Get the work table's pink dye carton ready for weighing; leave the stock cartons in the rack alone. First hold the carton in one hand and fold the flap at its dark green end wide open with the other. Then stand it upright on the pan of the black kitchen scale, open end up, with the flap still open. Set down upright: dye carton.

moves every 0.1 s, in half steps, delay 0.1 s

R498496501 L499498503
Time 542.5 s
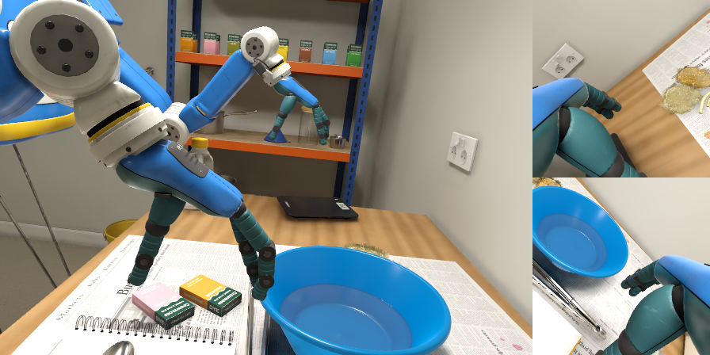C515 R487552330500600500600500505096t515488623i521606624m504606625e389526299 L520535459500600500400500495096t515512623i521394624m504394625e441538492

R498492501 L499492503
R499478503e502482499 L496478501e502482499
R497460503e502466499 L496460501e500464500
R497446503e502454499 L496446501e502452499
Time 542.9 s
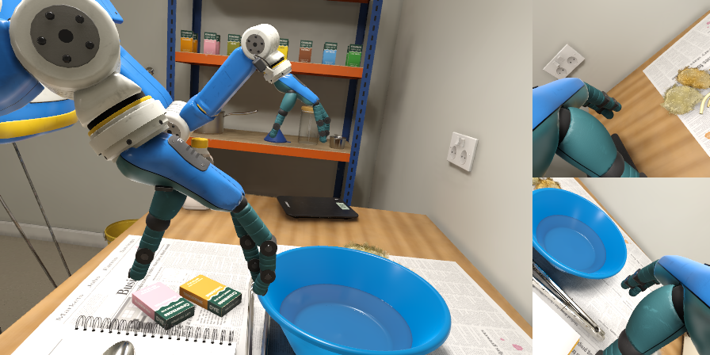C515 R488550330500600500600500505096t515488623i521606624m504606625e389525299 L520532459500600500400500495096t515512623i521394624m504394625e441537492

R496444501e504452499 L497444503e504450499
R497448503e502454499 L499448503e502454499
R499452503e502456499 L499452503e502454499
R499458503e501460502 L498458501e500458500
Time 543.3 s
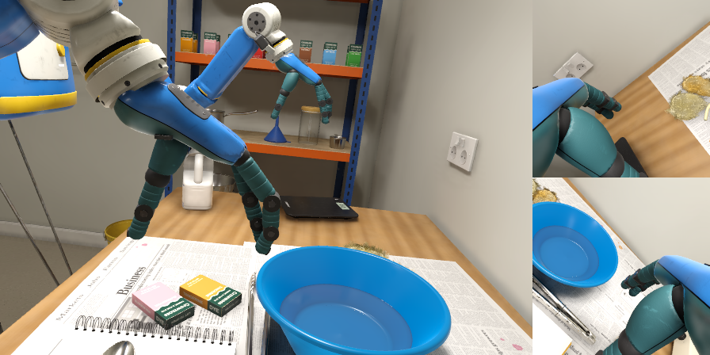C515 R487539330500600500600500505096t515488623i521606624m504606625e389515298 L520521459500600500400500495096t515512623i521394624m504394625e442527492

R498466501e499462503 L498468501e494462500
L497484503
L497496503
hold
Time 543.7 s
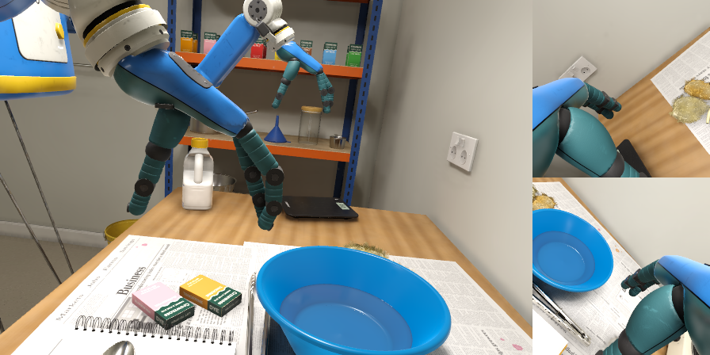C515 R487534330500600500600500505096t515488623i521606624m504606625e389508299 L520517459500600500400500495096t515512623i521394624m504394625e441520492

hold
hold
Lt501500500i500499500
Lt520488503i501493497m500496500
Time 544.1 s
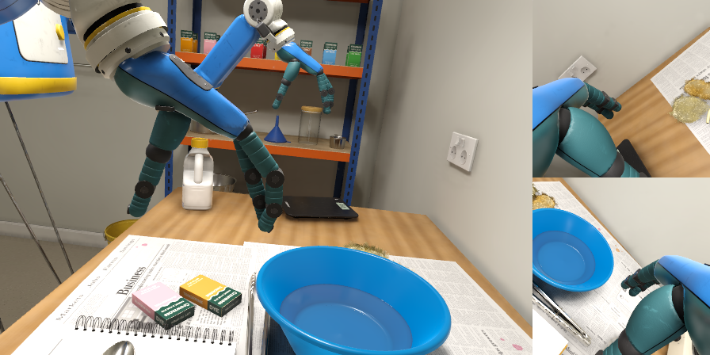C515 R487534330500600500600500505096t515488623i521606624m504606625e389508299 L521517459500600500400500495096t515512623i521394624m504394625e441520492

Lt550458495i502483492m500486497
Lt558429477i504468479m500466488
R499496503 Lt534412458i504470478m500466485
Lt495421455m500472482
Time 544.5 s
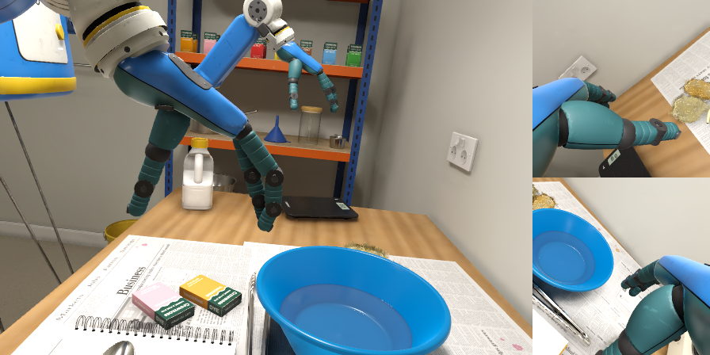C515 R487534330500600500600500505096t515488623i521606624m504606625e389508299 L520517459500600500400500495076t573461613i524372612m504369619e441520492

Lt479450469m500487489
Lt482479488m500492492
Lt492495499i500508505m501501501
Lt500501502i499530512m501521513
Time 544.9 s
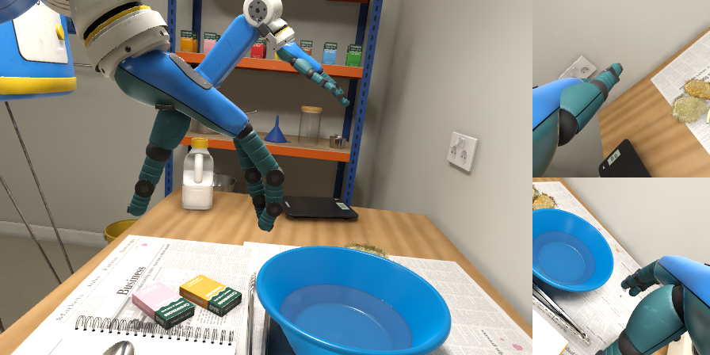C515 R487534330500600500600500505096t515488623i521606624m504606625e389508299 L520517459500600500400500495028t560398574i526360602m504349604e441520492

Lt504505504i498550507m501548515
Lt503505504i498545497m500558504
Li499526493
Lt503503501
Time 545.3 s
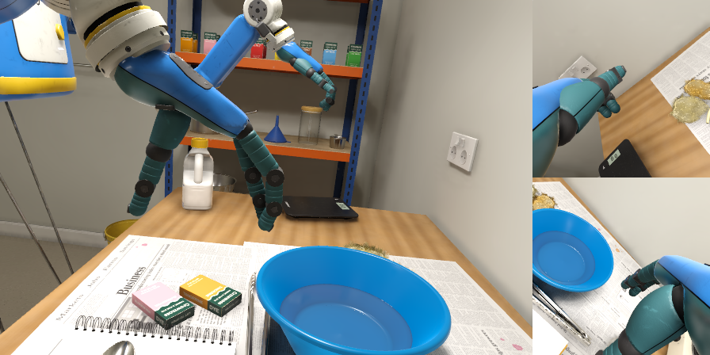C515 R487534330500600500600500505096t515488623i521606624m504606625e389508299 L520517459500600500400500495000t562402579i523413609m505404617e441520492

Li500504497m500507496
hold
R496498506500498500500t500506501i500494501m500493500 L496496501500502500500
R488510524503488501500t500512501i500488501m500488500 L495494498503510501500
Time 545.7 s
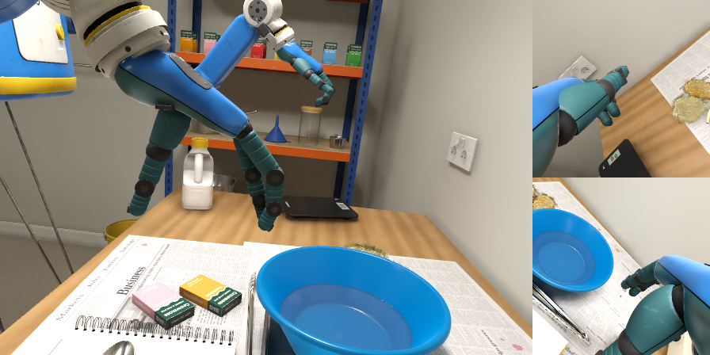C515 R487534330500600500600500505096t515488623i521605624m504606625e389508299 L520517459500600500400500495000t565404579i523419605m505416611e441520492

R479522546505478502500t500512501i500486501m500488500 L493492492505518502500
R473532564508470504500t500512500i500489500m500488500 L491492486508524504500
R470538573510464505500t500508500i500495500m500493500 L487490483508530505500
R469540576512462504500t500510500i500495500m500497500 L487490483509532507500
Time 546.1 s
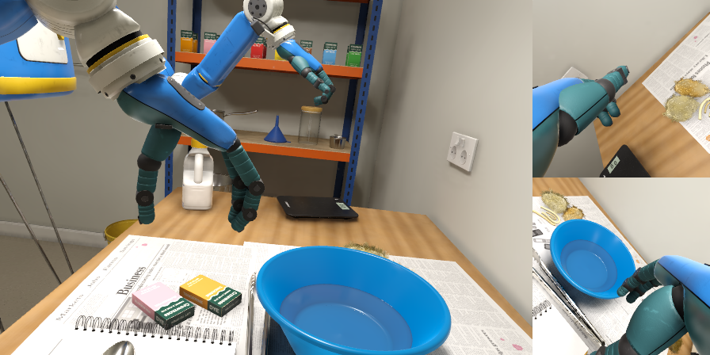C515 R483540340497600504598502522072t515503624i521589626m504591625e387510300 L519516457498600505400497509000t565404579i523419605m505416611e442519493

R467540577510462505500t500505500i500496500m500495500 L487490483509532507500
R467540577510462505500t500502500i500499500m500499500 L487490483510532505500
R469542576510462505500t501513499i500492499m500494499 L488490485510534505500
R469544576511464507500t499500500i500500499m500499500 L488490485509534507500
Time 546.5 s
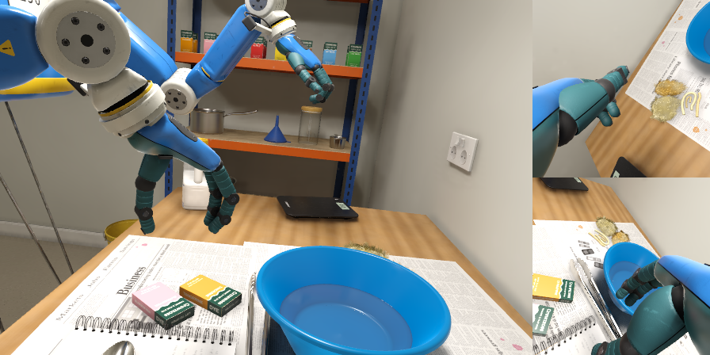C515 R476550358491599510586502551059t515511624i521585625m504586625e387514302 L517514453495599514407491535000t565404579i523419605m505416611e445515494

R469550578511464507500t500508500i500494500m500496500 L487490483509532507500
R469560576512464504500t500494500i500502500m500500501 L487490483509532507500
R472566568510466503500 L490490485508530505500
R477564553508474504500t500494500i500503500m500501500 L489492487508524504500
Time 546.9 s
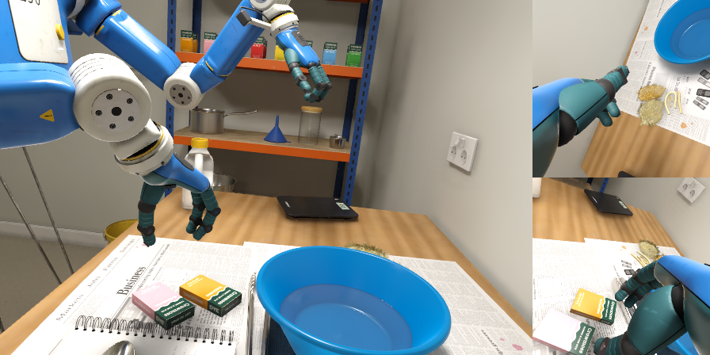C515 R470561371485598514573501569055t515514624i521582625m504584626e389518306 L515512450494598521416484552000t565404579i523419605m505416611e448512494

R482554539505482502500 L490494491505518502500
R491530521503490501500
hold
hold
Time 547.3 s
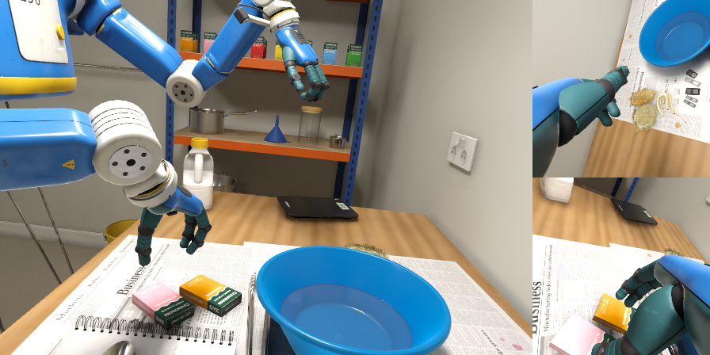C515 R467570378482597515564500577060t515509624i521584625m504585625e391522310 L514512448495597525423481560000t565404579i523419605m505416611e449510493

hold
L498496501500500500500
R496496501
R496494501
L497498503
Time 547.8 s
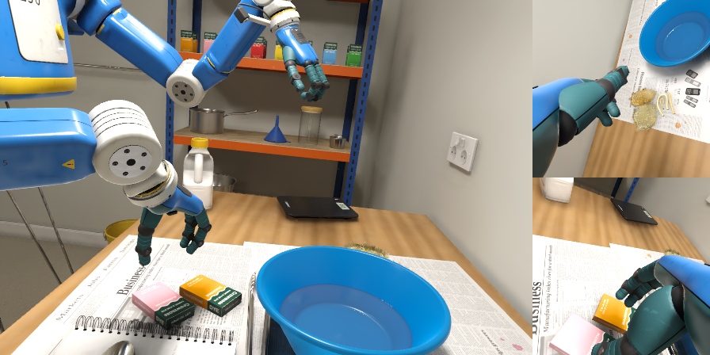C515 R467570378482597515564500577060t515509624i521584625m504585625e391522310 L514512448495597525423481560000t565404579i523419605m505416611e449510493

hold
hold
R498502501
R497524499e492512514
R495550498e488518519
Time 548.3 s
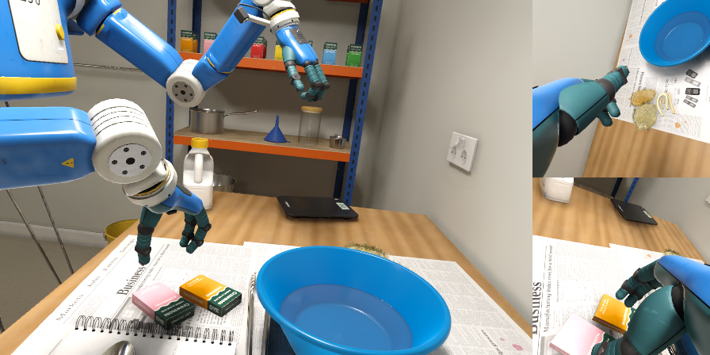C515 R467571378482597515564500577060t515509624i521584625m504585625e391523310 L514512448495597525423481560000t565404579i523419605m505416611e449510493

R495562498500502500500
R497562497
R497550499
R498538501
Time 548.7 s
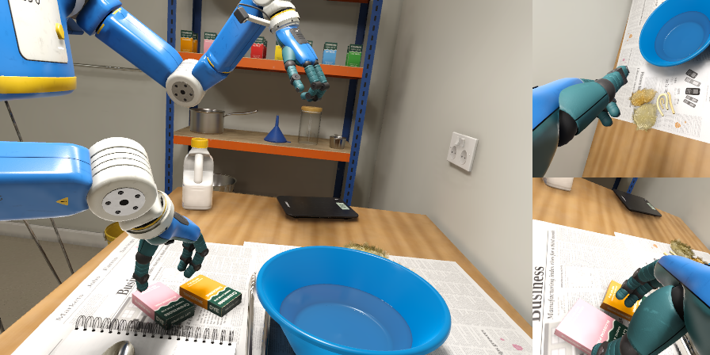C515 R467582377481597516565500576060t515509624i521584625m504585625e389525313 L514512448495597525423481560000t565404579i523419605m505416611e449510493

R496528501
R496522501
R495516498
R494512496
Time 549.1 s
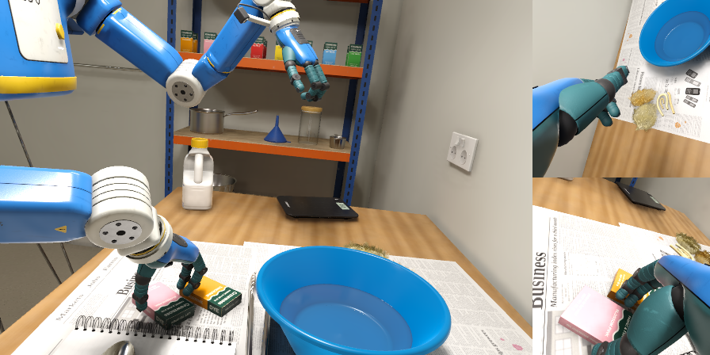C515 R466590377482597516565500576060t515509624i521584625m504585625e388527315 L514512448495597525423481560000t565404579i523419605m505416611e449510493

R493510494
R493510494
hold
hold
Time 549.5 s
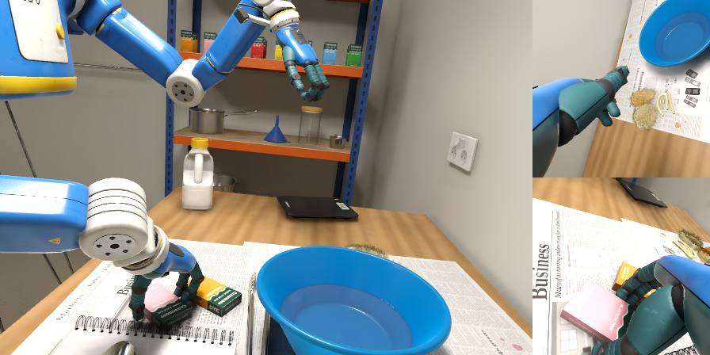C515 R466592375482597516565500576060t515509624i521584625m504585625e388527315 L514512448495597525423481560000t565404579i523419605m505416611e449510493

hold
hold
R499496503500498500500t500506500i500495500m500495500 L495498498503508501500
L493498492505516502500e509486507
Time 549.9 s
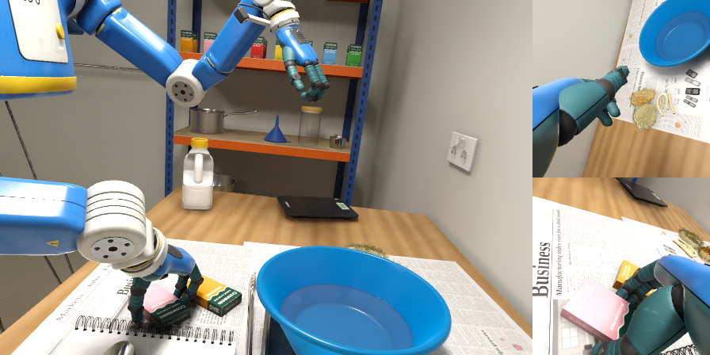C515 R465593375482597516565500576060t515509624i521584625m504585625e388527315 L514512448495597525423481560000t565404579i523419605m505416611e449510493

R499498503i500495500m500495500 L489500487508524504500e513476517
Rt500504500i500495500m500495500 L488500485508528505500e515470522
R499498503i500497500m500499500 L485500484509532507500e516466520
R499498503t501516498i500491499m500496499 L485500484509532507500e517466517
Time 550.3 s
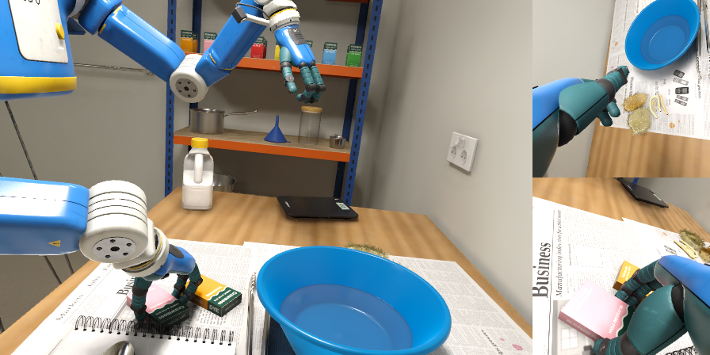C515 R466593376481597516564500577051t515514625i521580625m504580625e388527315 L512512446497595531433475570000t565404579i523419605m505416611e451506496

Rt502527494i499484497m500492498 L487500483508532505500e516464515
R499494503t502530493i499481497m500490498 L487502483508532505500e516464513
R499470503t502531492i499479496m500488497 L486502486508532505500e515464511
R499440503499498498500 L485502484509532507500e515464507
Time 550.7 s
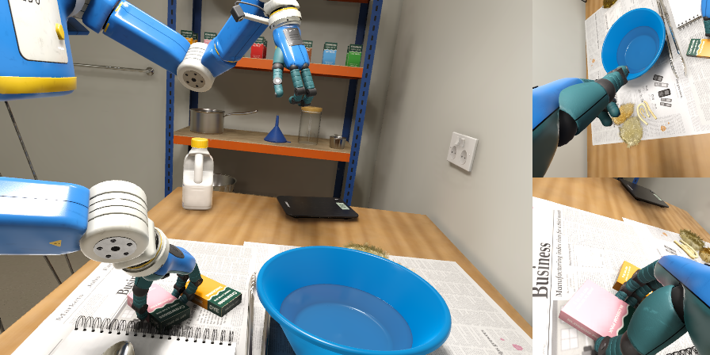C515 R466592376481597516564500577048t515516624i521579625m504579625e388528316 L510513442501593538452467582000t565404579i523419605m505416611e454499499

R500424504500496494500 L485498484509532507500e516462503
R502422510500494489500 L485500484508532505500e513472495
R504432518499490481500 L485500484508532505500e510482488
R508444527498484473500 L485502484508532505500e512478487
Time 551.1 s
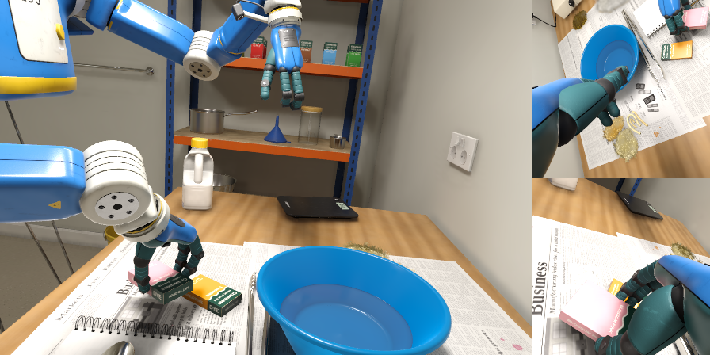C515 R466579377485598515562498578047t515516624i520578625m504579625e388524312 L508514439506590543474459588000t565404579i523419605m505416611e457492500

R509462531497480469500 L486500486511532507500e514470491
R509472531496480467500 L486500486511532507500e512474487
R509476531498480467500 L485500484508532505500e511480483
R509476531498480467500 L485502484508530505500e510478486
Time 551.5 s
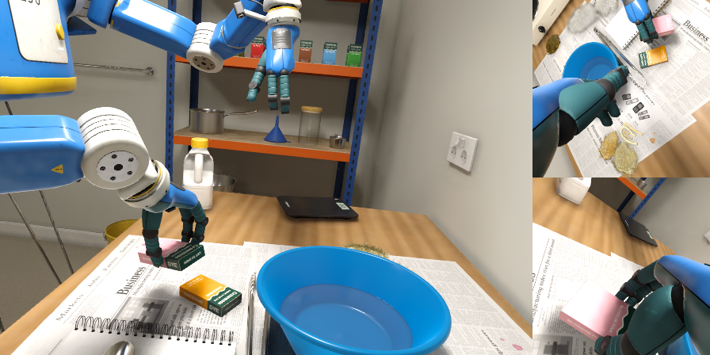C515 R469571382504599512550487586047t515516624i520578625m504579625e388523311 L506514436512587548497452588000t565404579i523419605m505416611e460487498

R509478531498480467500 L485502484508532505500e512470487
R509478531498480467500 L486500486509532507500e511474483
R509478529498482467500 L486500486509532507500e510474481
R509478529498482467500 L484500485508532505500e511468483
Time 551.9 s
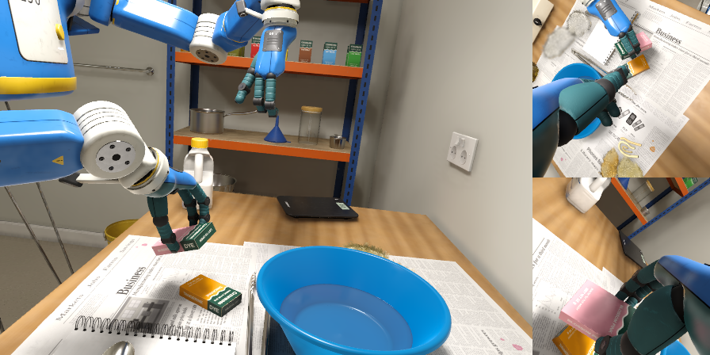C515 R472567388526596513533478592047t515516624i520578625m504579625e387524311 L504515432520584550518447583000t565404579i523419605m505416611e462482495

R509480531498480467500 L484502485510532505500
R509480529498480467500 L484502487510530505500
R511480528498480467500 L486502486509532507500e508478476
R511480528498480467500 L486500486509532507500e507470480
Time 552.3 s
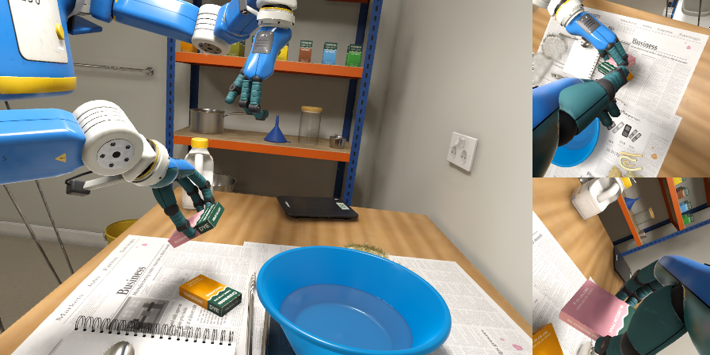C515 R476562395548586518512474596047t515516624i520578625m504579625e389524311 L501516428529581550541442570000t565404579i523419605m505416611e464476490

R511480528498480467500 L486500486508532505500e507474478
R509480529498480467500 L484500487508532505500e506478476
R511480528498480467500 L484500487510532505500e505474474
R511480528496482467500 L486500486510532505500e505478473
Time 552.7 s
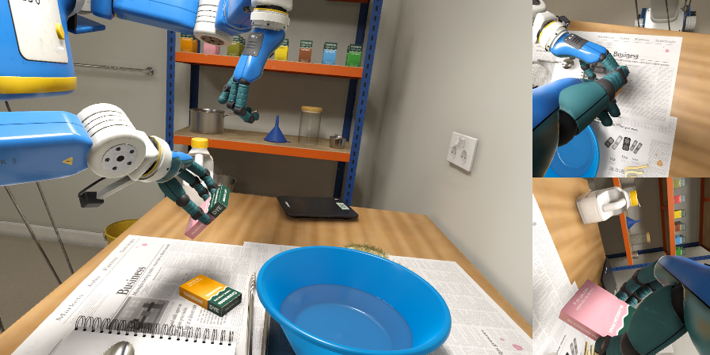C515 R478559400562574524494474596047t515516624i520578625m504579625e391523310 L499516425536580548557440557000t565404579i523419605m505416611e465472487

R512480527496482467500 L486500486509532507500e504484471
R511482530499480468500 L484502487509530507500e503484473
R513480529498480467500 L486500486510532505500e502474476
R512482527498480467500e521498499 L486500486510532505500e503476473
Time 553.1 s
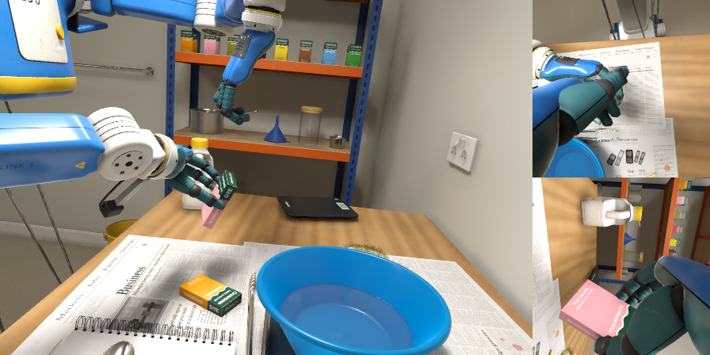C515 R482555406574559532475479595047t515516624i520578625m504579625e397521309 L497517422543578545570440538000t565404579i523419605m505416611e466468481

R511482528498480467500e526500507 L484500487509532507500e500476472
R511480530498480467500e518500504 L484502487509532507500e500474472
R512480527496480467500e513520523 L485510489508528505500e499486475
R512482527496482467500e501532532 L485518489508526504500
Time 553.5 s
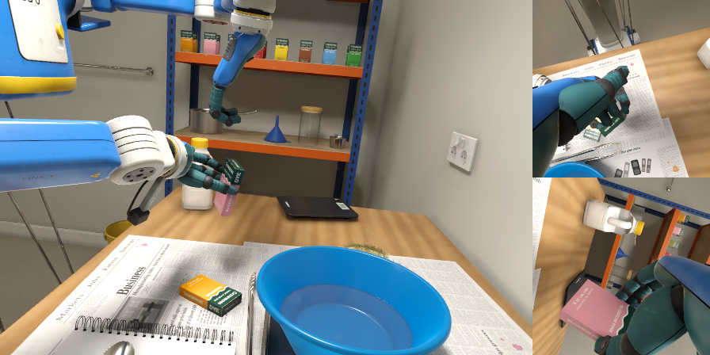C515 R485550412581538544456490589047t515516624i520578625m504579625e402522311 L495518418550577539580441513000t565404579i523419605m505416611e466461475

R511484524498484473500 L486530490505518502500
R509488518499488479500t501530492i500479496 L489540493503512501500
R504492509498494488500 L490544495
Rt502532491i500478495m501487497 L490540497
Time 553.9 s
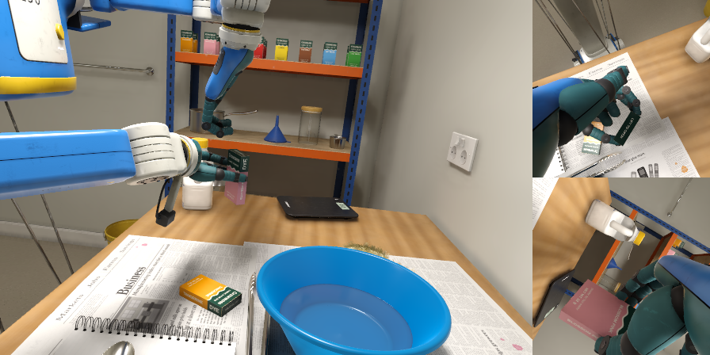C515 R488547416582525552447498585047t515516624i521578625m504579625e403526316 L493524416553577536582442502000t565404579i523419605m505416611e466464472

L494524500
L496508501500500500500
L496498501
hold
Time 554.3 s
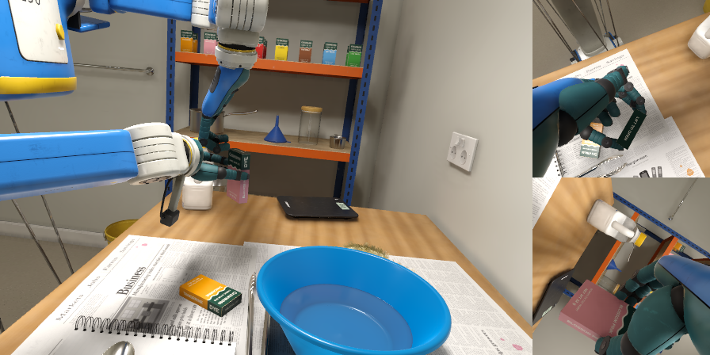C515 R488547416582524552446500584047t515516624i521578625m505579625e403526316 L492530415553577536582442501000t565404579i523419605m505416611e466468471

hold
hold
L497496503
L495494504
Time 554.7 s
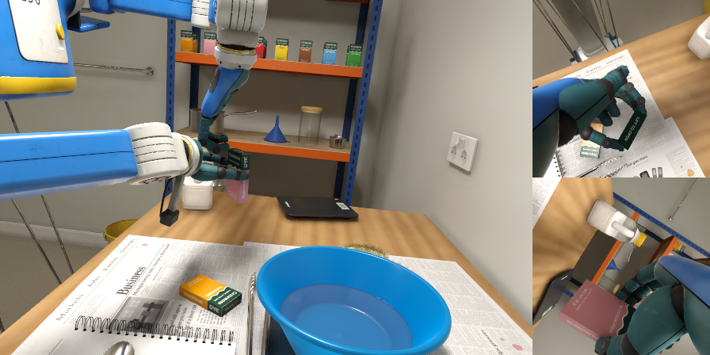C515 R488547416582524552446500584047t515516624i521578625m505579625e403526316 L492530415553577536582443501000t565404579i523419605m505416611e466467471

hold
L497496503
hold
hold
L501510504499502503500
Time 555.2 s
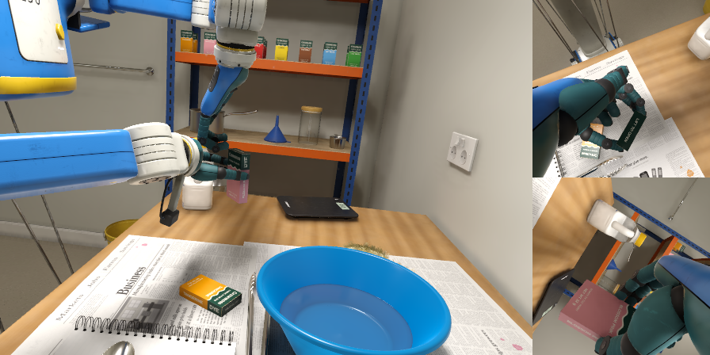C515 R488547416582524552446500584047t515516624i521578625m505579625e403526316 L491530415553577536582443501000t565404579i523419605m505416611e466467472

L505524507498504505500
L507530508498506507500
L508528505498506505500
L508520505499504503500
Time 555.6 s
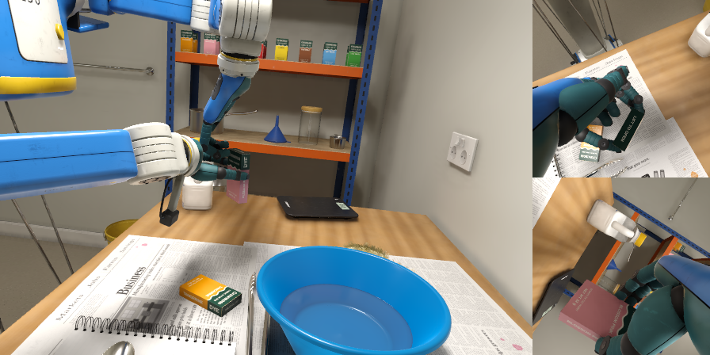C515 R488547416582524552446500584047t515516624i521578625m505579625e403526316 L493534416552579534584445500000t565404579i523419605m505416611e466470472

L507510508499502503500
R497496503 L508502510
L508500510
L507496508
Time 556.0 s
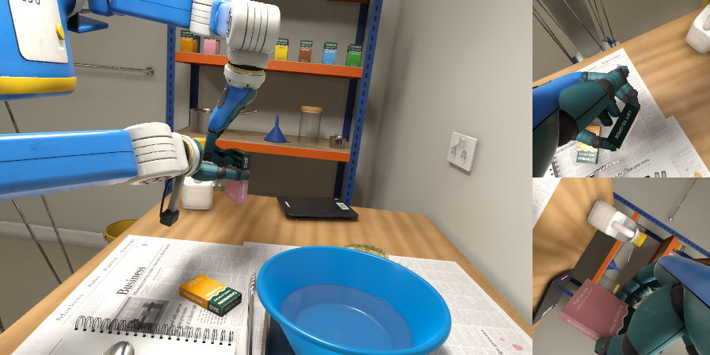C515 R488547416582524552446500584047t515516624i521578625m505579625e403526316 L495537417550580532585447499000t565404579i523419605m505416611e465472472

L504490505i500501500
L499486503
L499484503i500502500
L499484503
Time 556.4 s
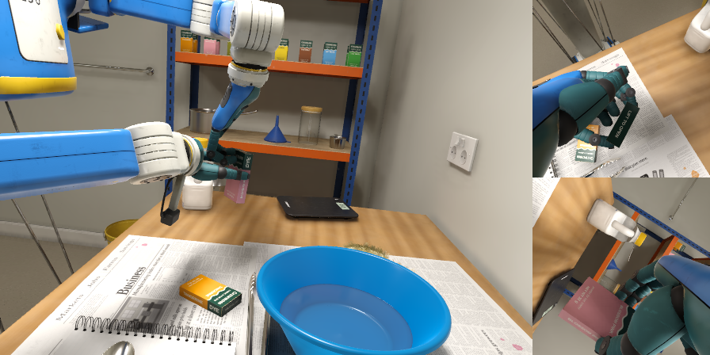C515 R488547417582524552447500585047t515516624i521578625m505579626e403526316 L496536417550580532585447499000t565404579i523418605m505416611e466471473

L500486504500496500500i500503500
L500486506500490500500
L501488508499482503500
L501488508498478505500
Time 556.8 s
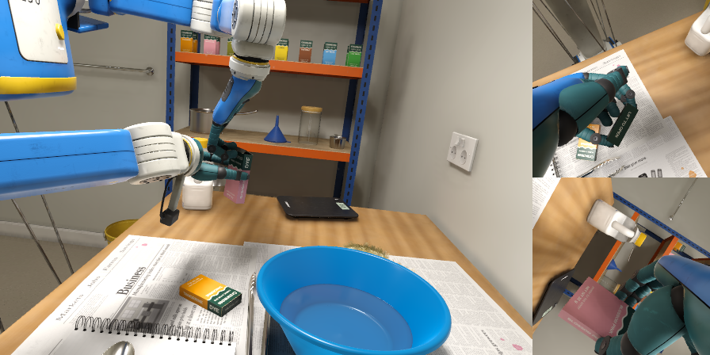C515 R488547417582525552446500584047t515516624i521578625m505579626e403526316 L496534418549580534585447502000t565404579i523420605m505416611e466470473

L502490510498474505500i499501501
L502490512496470508500i500499500e501498502
L503492514496468508500
L504494518493468511500
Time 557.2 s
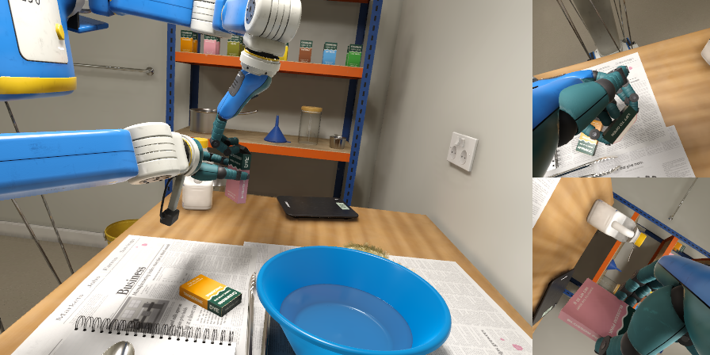C515 R488547417582524552446500584047t515516624i521578625m505579625e403526316 L496532420539583541585451518000t565404579i523421605m505415611e466470474

L507498519492468514500i500499500
L509498518491472516500
L508500516491478516500
L510500515493484511500
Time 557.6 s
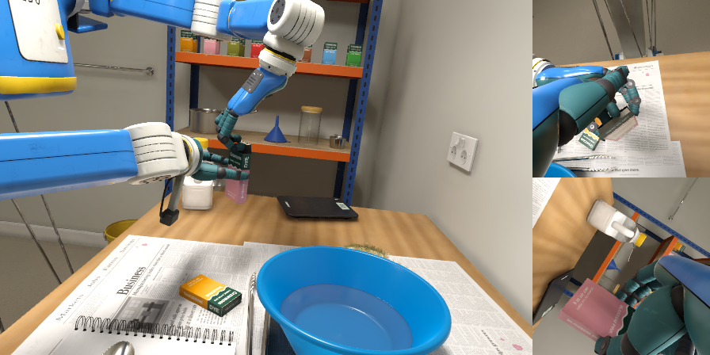C515 R488547417582524552446500584047t515516624i521578625m505579625e403526316 L497532423519588543583462541000t565404579i523420605m505416611e465473477

L512500515495490508500
L509496512496494506500
L505488509498496505500
L497470503499496503500
